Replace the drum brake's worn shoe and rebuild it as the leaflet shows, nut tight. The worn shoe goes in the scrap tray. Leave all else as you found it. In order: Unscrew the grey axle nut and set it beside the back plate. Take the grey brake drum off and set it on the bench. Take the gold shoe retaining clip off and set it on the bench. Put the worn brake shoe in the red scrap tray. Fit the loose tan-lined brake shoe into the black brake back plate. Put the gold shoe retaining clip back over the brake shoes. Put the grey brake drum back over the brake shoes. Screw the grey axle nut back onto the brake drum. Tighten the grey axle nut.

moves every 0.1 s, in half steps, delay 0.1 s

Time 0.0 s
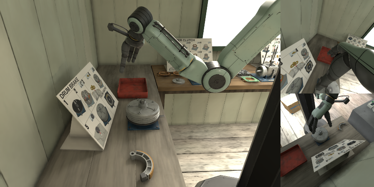C527 R484566455471595510507492599115t519487648i527625649m505626650r484626645e573565409

hold
Rm500498500
Ri497500500m500477498r500488501
Ri495500500m501448482r500451492
Ri493500499m502436455r502430465
Rm502454450r503441438
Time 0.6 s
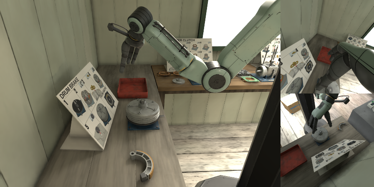C527 R484566455471595510507492599098t519487648i523624649m506584639r483591643e573565409

Rm502481465r503473445
Rr501495471
Rm500499493r500500491
Rm500500494r500500498
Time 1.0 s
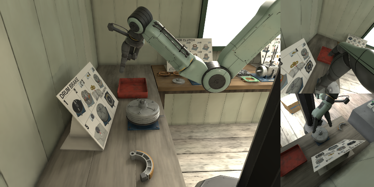C527 R484566455471595510507492599081t520487647i520621650m508553594r486548581e573565409

R500494500m500500496
R500482500e500482500
R500464500e500464500
R500452500e498456499
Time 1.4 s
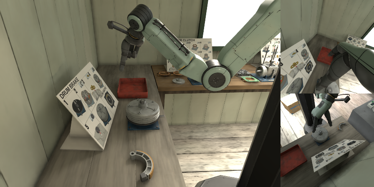C527 R484563455471595510507491599081t520487647i520621650m508553590r486548580e573563409

R503450499e497456501
R500454500e497458501
R500458500e500460500
R500468500e503462499
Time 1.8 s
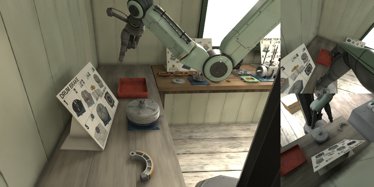C527 R484552455471595510507492599081t520487647i520621650m508553590r486548580e572551410

R500480500e507470499
hold
hold
hold
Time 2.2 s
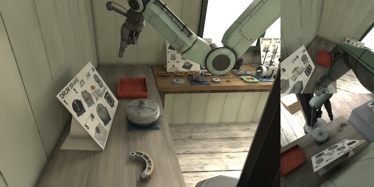C527 R484550455471595510507492599081t520487647i520621650m508553590r486548580e573548409

hold
R500502500i500501500
R505510499499500497500t500503501i500497500
R509520496t500507501i500493500
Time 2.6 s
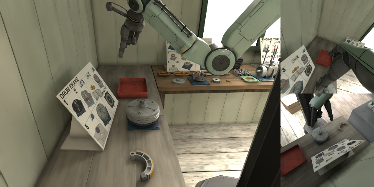C527 R485550455472595510507492599080t520487648i520620650m508553590r486548580e574548409

R511526497498498496500t500510501i500491500
R511526497498498496500t500511500i500491500
R510524499499498495500t500510500i500490500
R511526497t500510500i500490500
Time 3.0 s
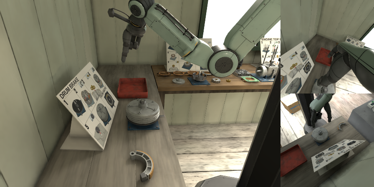C527 R487555455474596509506493600063t520499649i520609650m508553590r486548580e576549409

R511526497499498497500t500510500i500489500
R511526497499498495500t500511500i500489500
R511524497t500511500i500489500
R511526497498500496500t500510500i500489500
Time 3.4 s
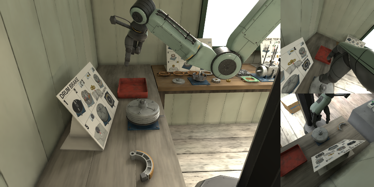C527 R490562454477597507504493600040t520514649i520593650m508553590r486548580e580552409

R511526497499498495500t500510500i500495500
R510524499499498495500t500510500i500495500
R509524496498498496500t500502499i500495499
R511526497498498496500t501517496i502478495m500500497r500501497
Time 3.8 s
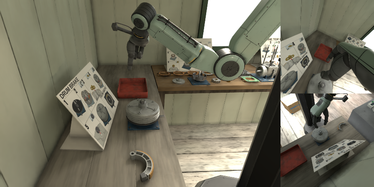C527 R492568453481598506503495600025t520525649i520586650m508553590r486548580e582553409

R511526497500498496500t499500500i500498500m500499500r500501500
R511526497500498496500t499501501m500500501r500500501
R511526497498500496500
R511526497498500496500
